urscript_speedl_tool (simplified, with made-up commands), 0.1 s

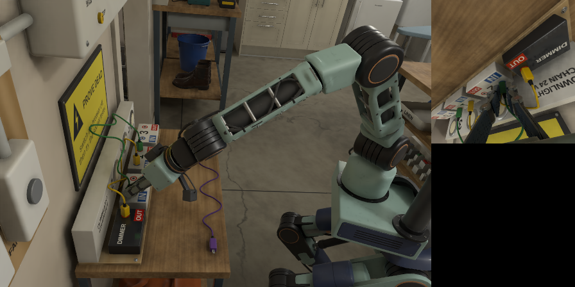R -148 574 608, -58 77 27, -42 0 -91, 15. Base. Camera 645, 5 57 82, 100 -10 0

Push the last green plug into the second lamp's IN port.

speedl(in_tool([0.000, 0.000, 0.000, 0.00, 0.00, 0.00]), a=5)
rq_move(254)
set_base([0.000, 0.000, 0.00])
